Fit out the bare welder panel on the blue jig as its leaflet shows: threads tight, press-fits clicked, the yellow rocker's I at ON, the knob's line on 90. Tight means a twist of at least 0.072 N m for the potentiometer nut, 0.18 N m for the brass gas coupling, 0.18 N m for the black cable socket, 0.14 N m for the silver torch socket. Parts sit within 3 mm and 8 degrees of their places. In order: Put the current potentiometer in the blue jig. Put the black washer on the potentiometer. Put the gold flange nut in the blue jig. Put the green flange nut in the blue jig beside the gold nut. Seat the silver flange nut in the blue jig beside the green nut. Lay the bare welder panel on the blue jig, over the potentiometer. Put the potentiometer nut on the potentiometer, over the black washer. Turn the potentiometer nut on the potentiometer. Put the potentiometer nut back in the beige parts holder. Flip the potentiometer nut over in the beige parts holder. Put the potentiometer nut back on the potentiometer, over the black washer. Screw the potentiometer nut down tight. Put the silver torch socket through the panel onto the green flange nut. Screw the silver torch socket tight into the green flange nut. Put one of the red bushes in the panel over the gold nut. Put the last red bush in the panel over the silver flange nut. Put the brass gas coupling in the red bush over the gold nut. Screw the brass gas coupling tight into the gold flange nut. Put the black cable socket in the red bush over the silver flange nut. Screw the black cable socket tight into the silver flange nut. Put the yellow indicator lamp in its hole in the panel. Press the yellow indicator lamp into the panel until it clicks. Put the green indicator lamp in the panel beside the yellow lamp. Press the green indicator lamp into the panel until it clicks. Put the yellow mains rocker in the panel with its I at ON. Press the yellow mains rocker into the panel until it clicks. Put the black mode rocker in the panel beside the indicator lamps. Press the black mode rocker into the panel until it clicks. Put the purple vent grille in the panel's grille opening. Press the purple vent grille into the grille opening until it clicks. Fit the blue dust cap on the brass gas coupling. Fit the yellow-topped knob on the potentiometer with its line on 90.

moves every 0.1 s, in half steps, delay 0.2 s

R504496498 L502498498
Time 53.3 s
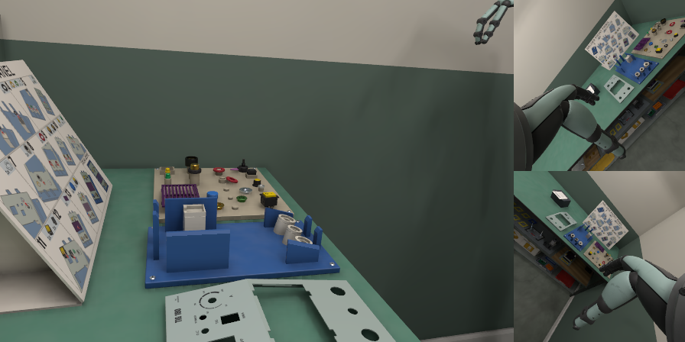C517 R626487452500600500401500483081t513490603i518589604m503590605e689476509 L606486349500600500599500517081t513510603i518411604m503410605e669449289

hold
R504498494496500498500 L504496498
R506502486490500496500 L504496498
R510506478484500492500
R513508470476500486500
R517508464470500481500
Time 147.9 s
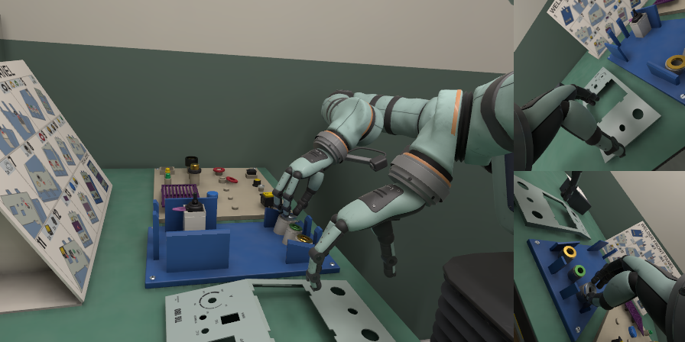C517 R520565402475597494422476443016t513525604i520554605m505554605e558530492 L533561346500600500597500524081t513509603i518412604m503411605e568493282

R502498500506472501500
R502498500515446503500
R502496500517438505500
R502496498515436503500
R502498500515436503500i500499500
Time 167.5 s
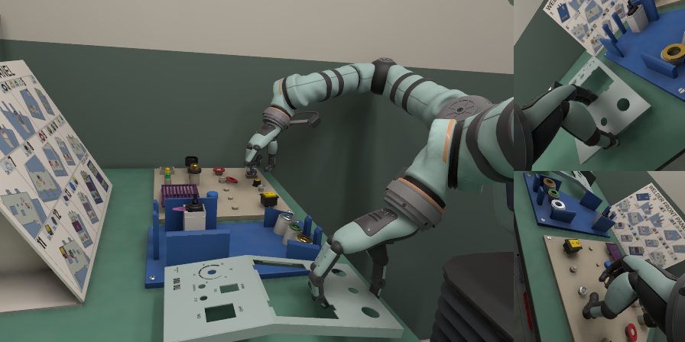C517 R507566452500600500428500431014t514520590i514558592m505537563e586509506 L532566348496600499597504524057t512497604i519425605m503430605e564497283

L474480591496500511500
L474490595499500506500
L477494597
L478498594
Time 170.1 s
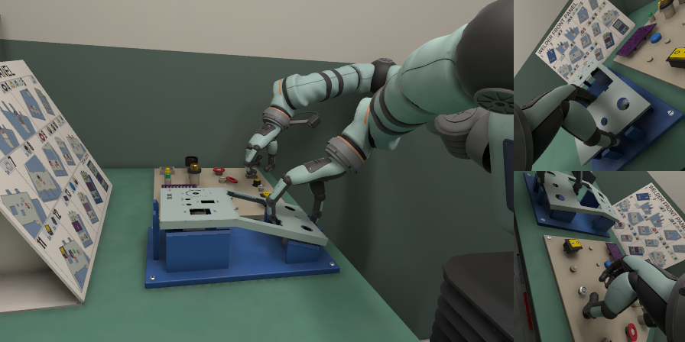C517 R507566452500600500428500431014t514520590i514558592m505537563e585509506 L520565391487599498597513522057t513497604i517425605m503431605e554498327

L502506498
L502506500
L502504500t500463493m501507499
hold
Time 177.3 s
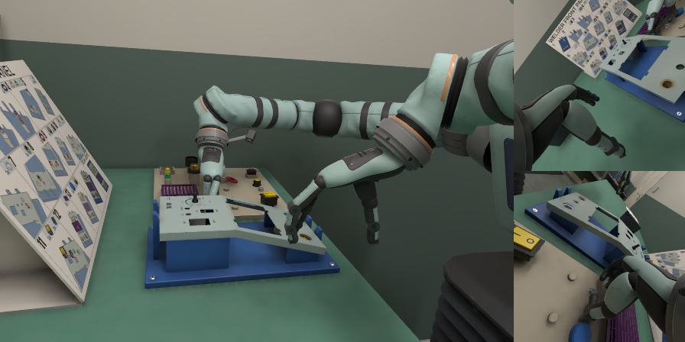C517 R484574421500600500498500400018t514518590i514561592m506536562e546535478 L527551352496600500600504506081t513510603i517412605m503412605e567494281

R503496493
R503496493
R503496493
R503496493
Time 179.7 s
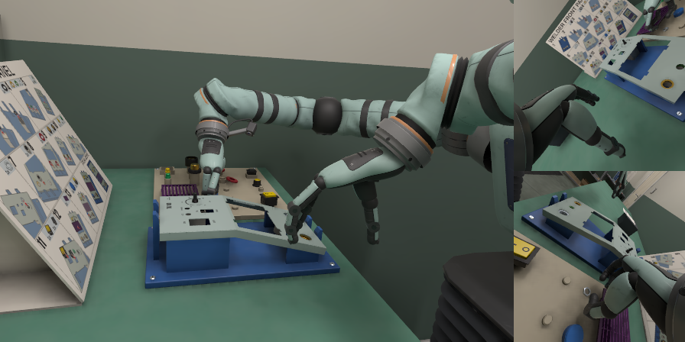C517 R485571420500600500497500400016t514519590i514559591m506536562e546534478 L527551352496600500600504506081t513510603i517412605m503412605e567494281

R502512500t500499500i500499500m500500501
R502508500t500501499i500497499m501500500
R502504500t500499501i500501501m500500501
hold
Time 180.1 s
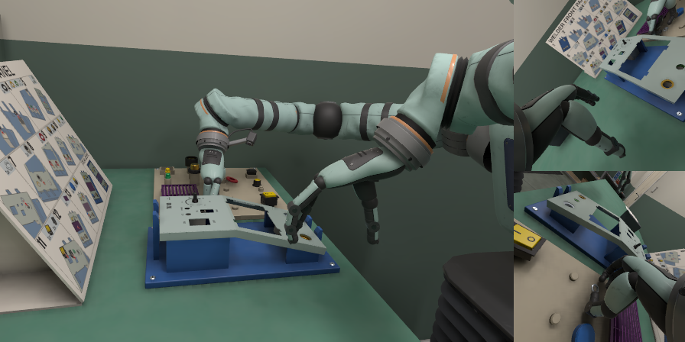C517 R485575421500600500497500400013t514521590i514557591m505536562e547536478 L527551352496600500600504506081t513510603i517412605m503412605e567494281

hold
Ri500501500
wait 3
R504498499
hold
hold
Rt500503500i500497500
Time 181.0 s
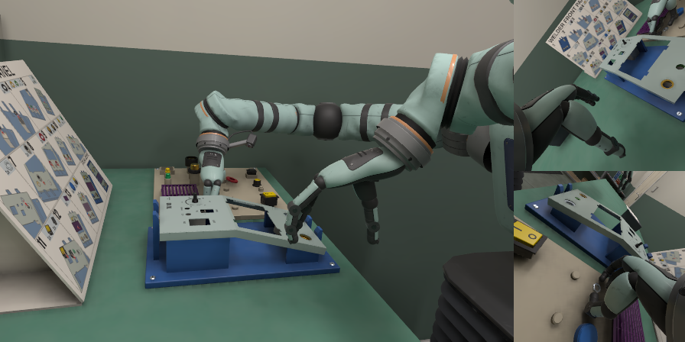C517 R485576421500600500497500400014t514521591i514558592m505536562e547537478 L527551352496600500600504506081t513510603i517412605m503412605e567494281

R502498498t500505499i500495500
R502500498
R502500500i501495500
Ri500496500
Rt500501501i500496501
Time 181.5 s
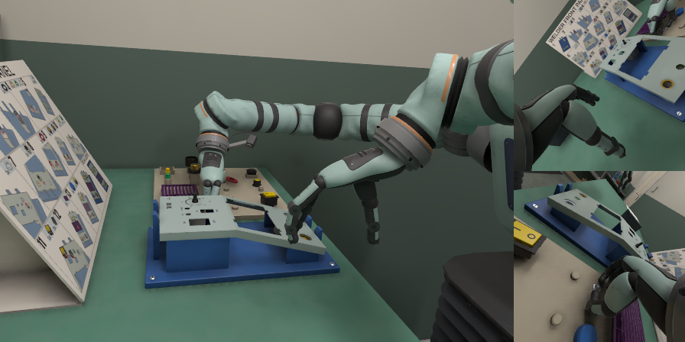C517 R485576420500600500497500400007t514525590i515554591m505536562e547537478 L527551352496600500600504506081t513510603i517412605m503412605e567494281

Rt500502501i500496501
Rt500503501i500498501
Rt500500499i500499499
Rt501502498i501498498m500500498
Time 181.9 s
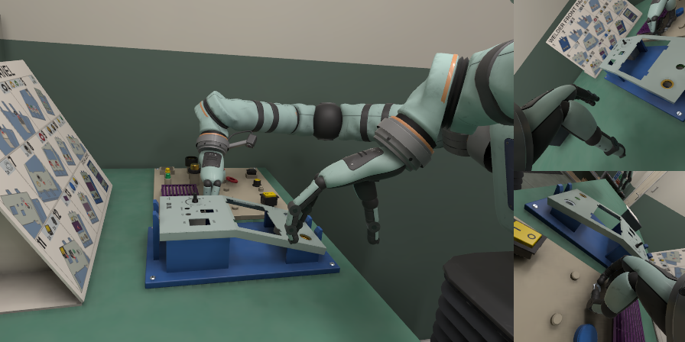C517 R485576420500600499497499400004t514526591i515550592m505536562e547537478 L527551352496600500600504506081t513510603i517412605m503412605e567494281

Rm500500497
Rt501504499i501496499
Rm500500497
hold
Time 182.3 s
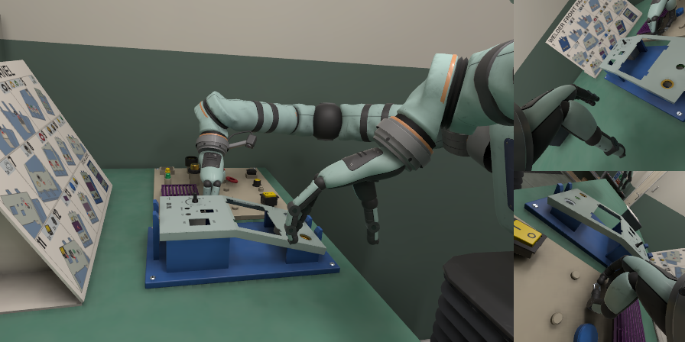C517 R485576421500600500497500400004t515527590i516549591m505536560e547537478 L527551352496600500600504506081t513510603i517412605m503412605e567494281

Rt500504498i500496498m500500497
R502496500t500505498i500495498
R502494500
R504492499t501506498i501494498m500500498
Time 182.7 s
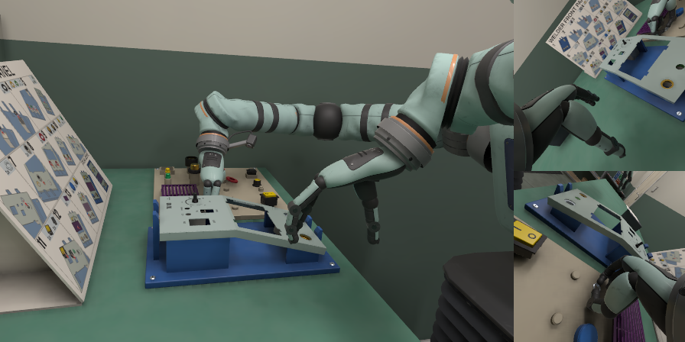C517 R485576421500600500497500400004t515527590i515549591m505536557e547537478 L527551352496600500600504506081t513510603i517412605m503412605e567494281

R504486499
R503478495
R499464476502502500500t500507497i501494497m500501498
R494450452
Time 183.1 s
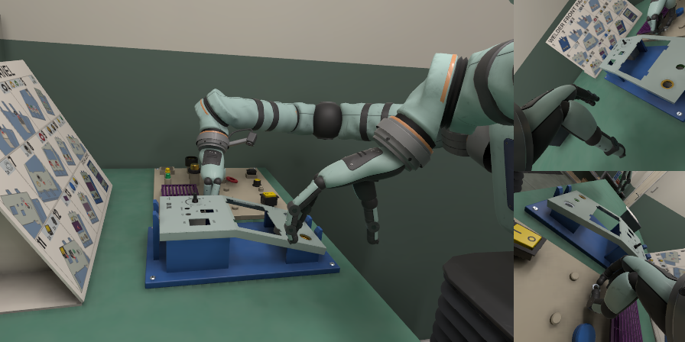C517 R485575421500600500497500400003t515527591i515549592m505536555e547536478 L527551352496600500600504506081t513510603i517412605m503412605e567494281

R492440438500502500500
R491438436500504500500
R491440435
R490446433500502502500
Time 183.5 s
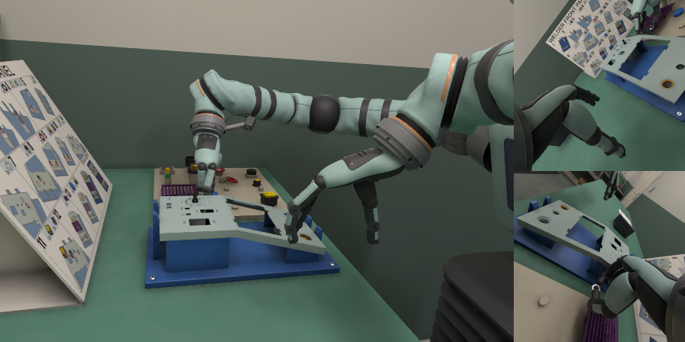C517 R483564410501600500495500400004t514527591i515549592m505537553e543532472 L527551352496600500600504506081t513510603i517412605m503412605e567494281

R493464436500504502500
R495484446
R496494462
R498498478
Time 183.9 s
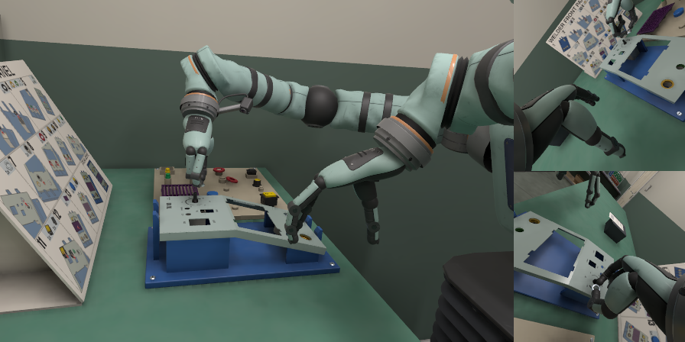C517 R480555396500600501493501400004t514527591i515549592m505537553e538526461 L527551352496600500600504506081t513510603i517412605m503412605e567494281

R500500488
R503498493
R504496497
hold
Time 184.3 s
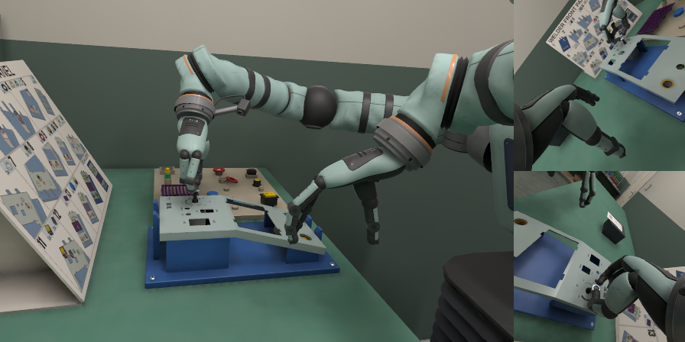C517 R479555391500600501493501400004t514527591i515549592m505537553e536526456 L527551352496600500600504506081t513510603i517412605m503412605e567494281

R502498500
hold
hold
hold
hold
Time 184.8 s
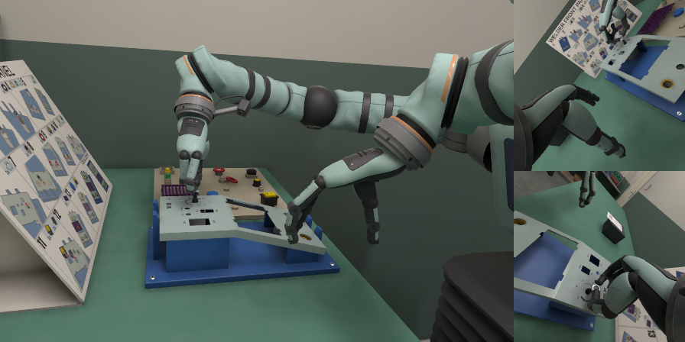C517 R479555391500600501493501400004t514527591i515549592m505537553e536526456 L527551352496600500600504506081t513510603i517412605m503412605e567494281

hold
R504502501498500500500
R504506501
R502506502
R502506500
R504508499
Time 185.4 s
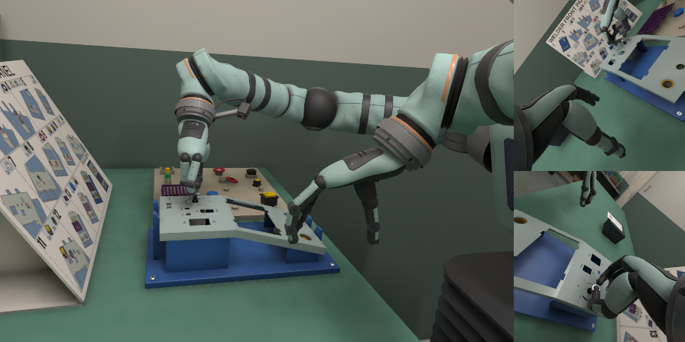C517 R480557391500600500493500400004t514527591i515549592m505537553e536527457 L527551352496600500600504506081t513510603i517412605m503412605e567494281

R504508499
R502508500
R502506500
hold
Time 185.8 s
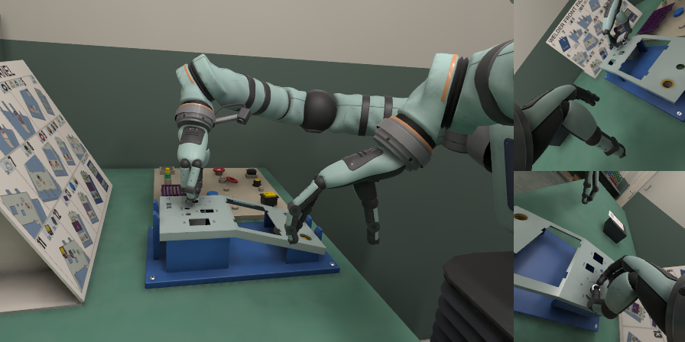C517 R480559391500600500493500400004t514527591i515549592m505537553e536529457 L527551352496600500600504506081t513510603i517412605m503412605e567494281

hold
hold
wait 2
R502496502500530500500
R502496502500576500500
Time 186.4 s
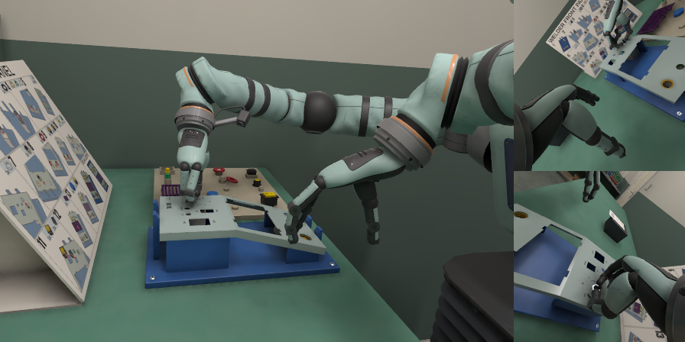C517 R479560391500600500493500400004t514527591i515549592m505537553e536529457 L527551352496600500600504506081t513510603i517412605m503412605e567494281

R502496502500600500500e518468549
R504496501498606500500
R504496501498610500500
R502496502500610500500
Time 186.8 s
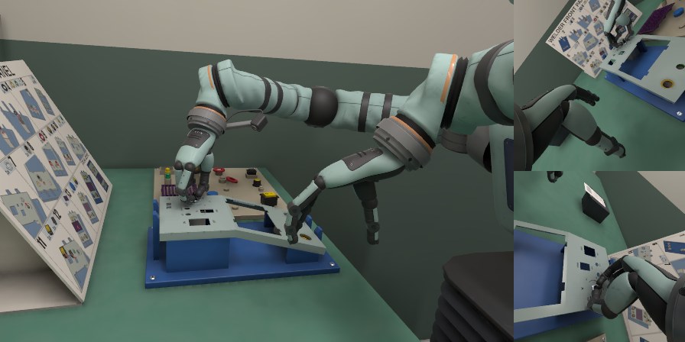C517 R479560392501600501457501410004t514527591i515549592m505537553e539525465 L527551352496600500600504506081t513510603i517412605m503412605e567494281

R502496502500610500500
R504496501500610502500
R504496499502610502500t502506497i501493496
R504496499502608500500
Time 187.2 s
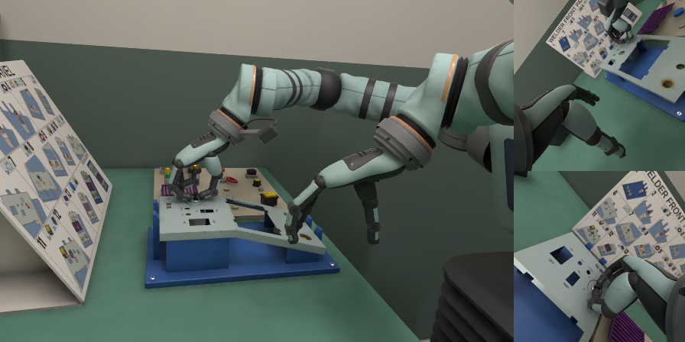C517 R480560392501600499402501481004t514527591i515549592m505537553e539516463 L527551352496600500600504506081t513510603i517412605m503412605e567494281

R504494499502580502500
R504494499504536501500
hold
R502496502500502500500
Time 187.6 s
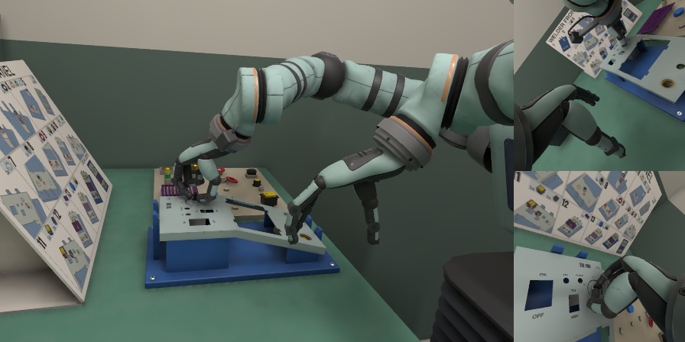C517 R480560392500600499415501553004t515527591i515549592m505537553e536509447 L527551352496600500600504506081t513510603i517412605m503412605e567494281

R502496502500500500500
hold
Rt500503499i501497499
R502498502500496500500t500499500i500501500
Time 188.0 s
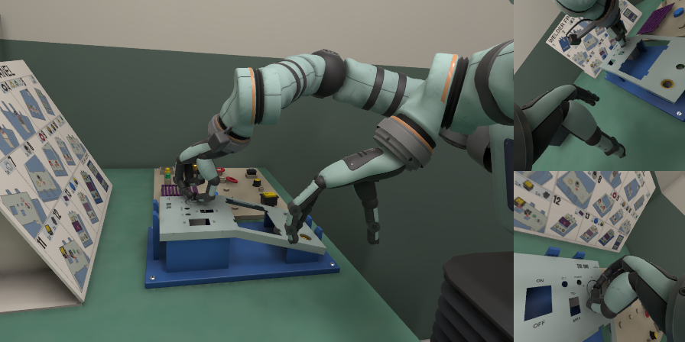C517 R480560392500600499417500556004t515526591i515549592m505537553e536508445 L527551352496600500600504506081t513510603i517412605m503412605e567494281

R502498502500468500500
R502498502500426500500t500498500i499502500
R500496502500400500500t499496500i499506500m500500502
R500496502498392500500t499498500m500499504e515540574
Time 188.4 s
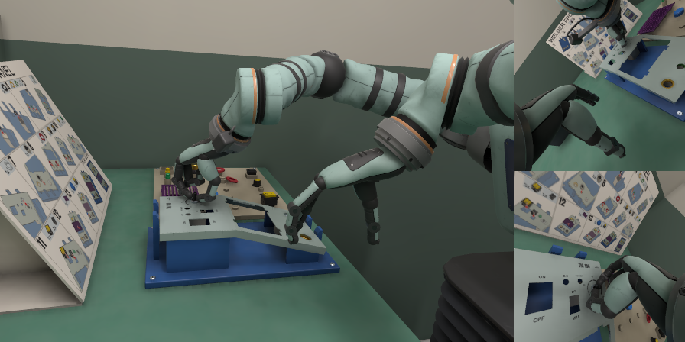C517 R480560392500600500412500547005t515526591i515549592m505537553e536509448 L527551351496600500600504506081t513510603i517412605m503412605e567494281

R500496500498390500500m500499506
R502496498498390500500m500499506
R500498498498390500500m500500505
R500498498498392500500
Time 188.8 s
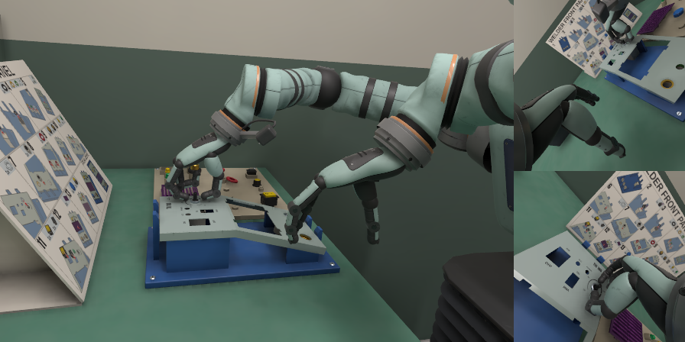C517 R480560392501600500405501470009t515524591i515555592m505536557e539517464 L527551352496600500600504506081t513510603i517412605m503412605e567495281

R502496498498392500500
R504496497498392500500
R503498495498420500500
R503498495498464500500m500500501
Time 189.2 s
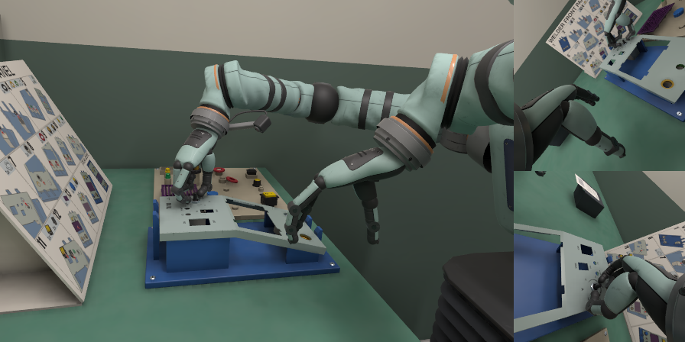C517 R479560392500600501457501410009t514524591i514555592m505536562e539526464 L527551352496600500600504506081t513510603i517412605m503412605e567494281

hold
hold
Ri500499500
Rt500505500i500495500
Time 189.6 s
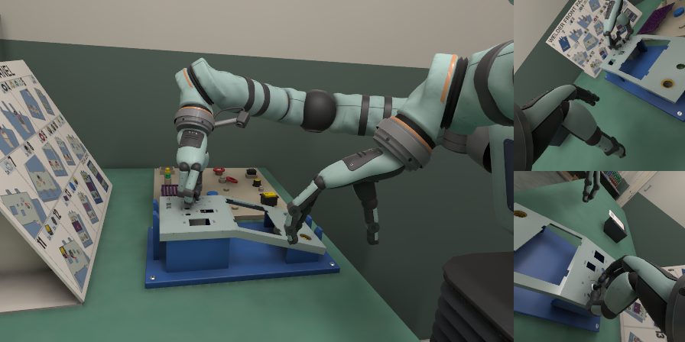C517 R479560391500600499493499400010t514524591i514555592m505536562e536528458 L527551352496600500600504506081t513510603i517412605m503412605e567494281

hold
Ri501495500
Ri501495500
Rt500497500i501495500
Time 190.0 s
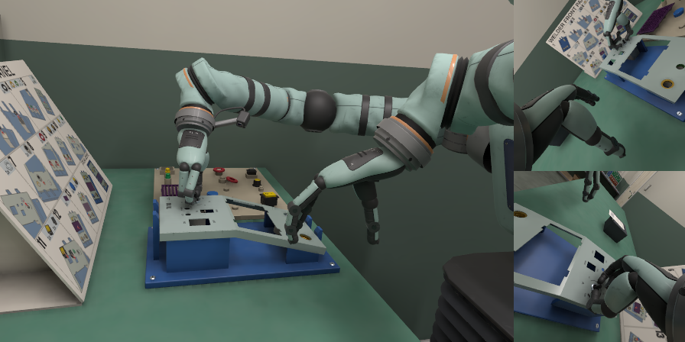C517 R479560391500600499493499400005t514527591i515552592m505536562e536528457 L527551352496600500600504506081t513510603i517412605m503412605e567494281

Rt500498499i500499499
Rt501503497i501497497m500500499
Rt501507496i501494495m500500497
Rt501510496i501491495
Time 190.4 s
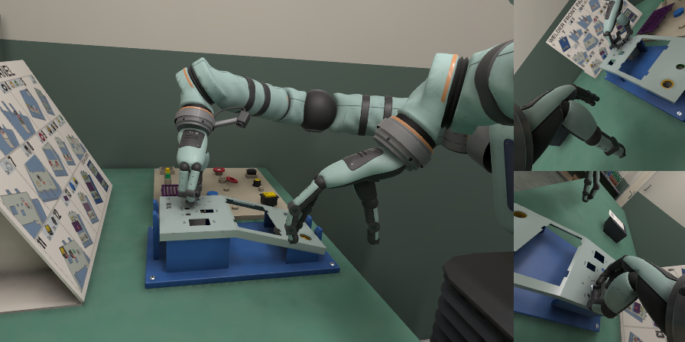C517 R479560391500600499492499400004t514526591i516548592m505536563e536528457 L527551352496600500600504506081t513510603i517412605m503412605e567494281

Rm500500497
R502496502500528500500m500500497
R502496502502574500500
R503496504500602500500m500500497
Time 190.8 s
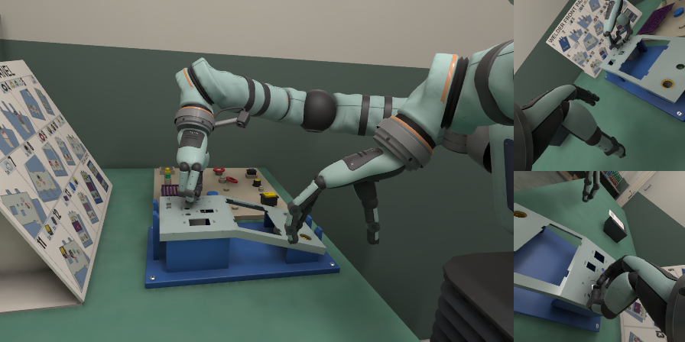C517 R479560391500600499492499400004t515526590i515548591m505536560e536528457 L527551352496600500600504506081t513510603i517412605m503412605e567494281

R503496504498608500500
R504496501498608500500
R504496501500610500500m500500498
R504496501500610500500
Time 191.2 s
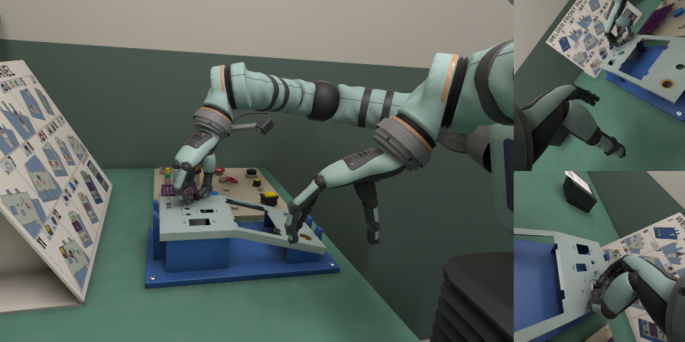C517 R479560392501600500431501427003t514526591i515548592m505536556e540522467 L527551352496600500600504506081t513510603i517412605m503412605e567494281

R504496501500610502500
R504496499502610502500i502490495m500501498
R504496499502610502500e484460401
R504496499502582502500
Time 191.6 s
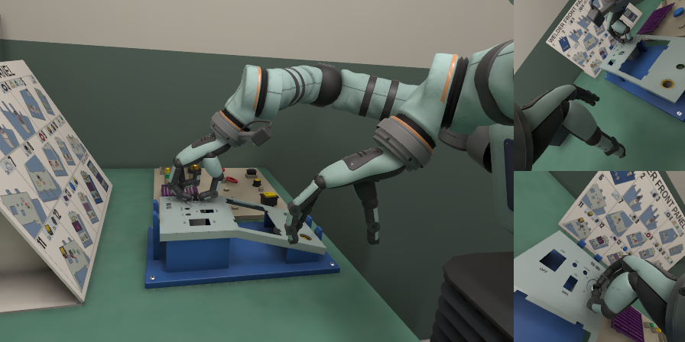C517 R480560392501600499400501502003t514526591i515548592m505536554e538513459 L527551352496600500600504506081t513510603i517412605m503412605e567494281

R504494499502536502500
R504496501502508500500
hold
R502496500
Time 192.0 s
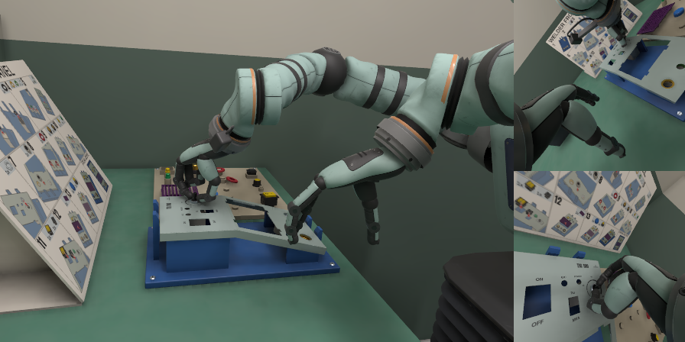C517 R480560392500600499417500556004t514526591i515548592m505537553e536507446 L527551352496600500600504506081t513510603i517412605m503412605e567494281

Ri502491495
Rt500504498i501495498
R502496500500496500500t500499500i499500500
R502498500500468500500i499501500
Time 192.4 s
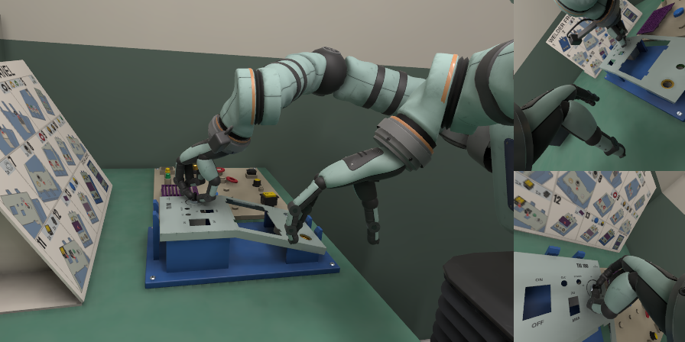C517 R480560392500600499417500556004t515526591i515548592m505537553e536507445 L527551352496600500600504506081t513510603i517412605m503412605e567494281

R502498500500426500500t500498500i500502500
R500498500500400500500t500497500i500503500
R500498502500392500500t500496500i500504500
R500496502498390502500t500498500i499505499m500500501
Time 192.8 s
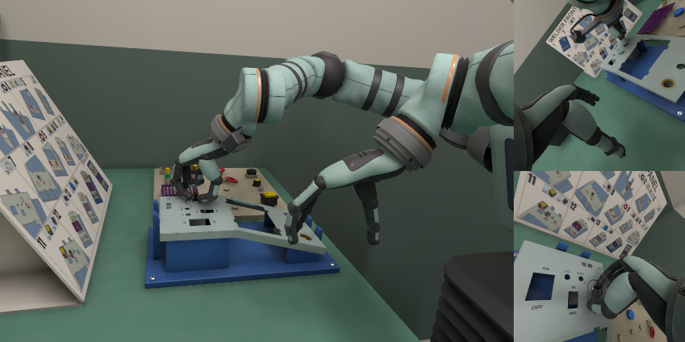C517 R480560392501600500405501531005t514526591i515549592m505537553e537510452 L527551351496600500600504506081t513510603i517412605m503412605e567494281

R500496498498390500500m500499505
R500498498498390500500t500501500m500498506
R502498498498392500500m500499506
R502496498498392500500m500500505
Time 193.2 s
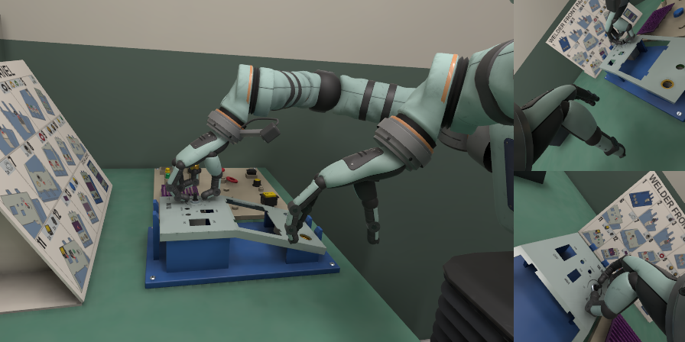C517 R480560392501600501413501451010t514523591i515554592m505537554e540519466 L527551352496600500600504506081t513510603i517412605m503412605e567494281

R502496498498392500500
R504498497498418500500
R505498497498464500500
R504496499500492500500
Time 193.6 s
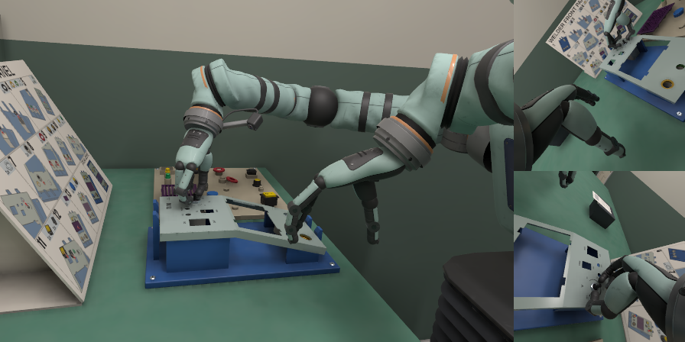C517 R479560391500600500477500403009t514523591i514555591m505536561e538527461 L527551352496600500600504506081t513510603i517412605m503412605e567494281

Rm500500501
hold
Rt500505500i500495500
hold
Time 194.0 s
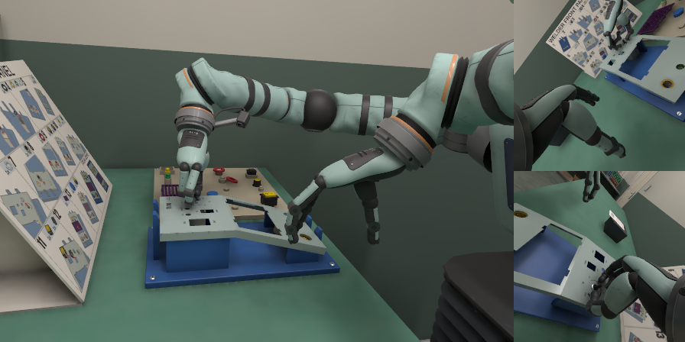C517 R479560391500600499493499400010t514523591i514555591m505536562e537528457 L527551352496600500600504506081t513510603i517412605m503412605e567494281

hold
Ri500495500
Rt500497500i501495500
Ri500499500
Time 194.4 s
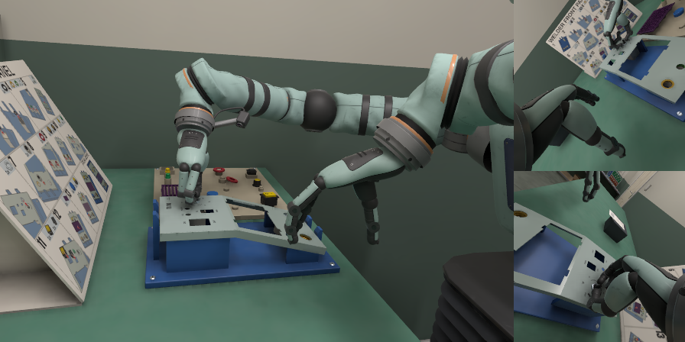C517 R479560391500600499493499400003t514528591i515551592m505536562e536528457 L527551352496600500600504506081t513510603i517412605m503412605e567494281

Rt501502498i501497498m500501499
Rt501508497i501493496m500500497
Rt501511495i502491495
Rm500500497
